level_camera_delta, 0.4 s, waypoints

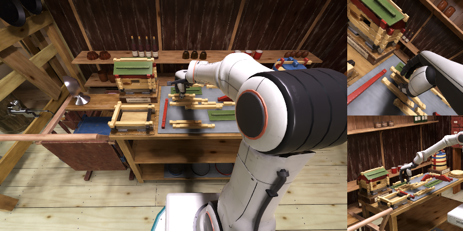R 40 538 664, -3 99 15, -20 -15 97, 27, tips 21 42 177, 34 91 178, 9 90 178, -14 57 94, -30 55 85. Base. Camera 634, 0 74 67, 100 0 0

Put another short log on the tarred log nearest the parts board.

R557509567504522500501t500499500r500500499l500500500 B500500500
